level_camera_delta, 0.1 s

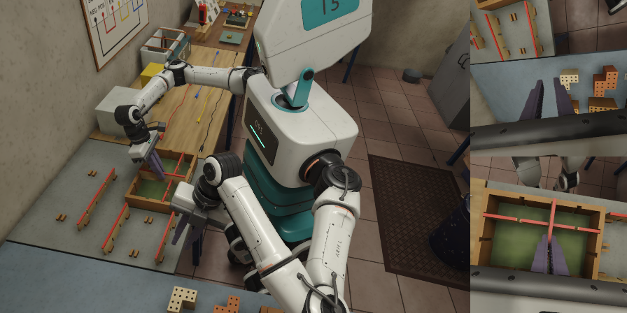R -188 817 740, 33 94 -5, -16 0 -99, 5. L -68 670 394, -32 95 -7, 94 31 -17, 22. Base. Camera 1733, 6 69 72, 100 -9 0

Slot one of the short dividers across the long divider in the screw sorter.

R500513500500500501495 L500500500 B500500500
